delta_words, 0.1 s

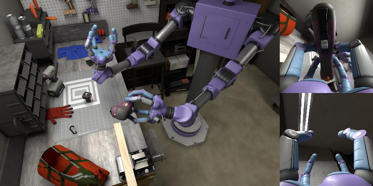R -185 454 830, 19 -97 14, 70 24 67, 113, tips 0 -66 179, 66 0 178, 0 67 179, -65 0 178. L -49 653 532, -97 -8 22, 2 -97 -26, 62, tips 0 41 176, 38 -8 176, 3 -41 177, -38 5 176. Camera 948, 0 74 68, 100 -1 0

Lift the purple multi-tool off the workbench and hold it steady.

R down 17 near 1 tipaway 9 cw 6 tipleft 6 open 1t500500500i500500500m500500500r500500500 L up 2 away 1 tipnear 1 close 15t502478490i467528480m478537478r534475480
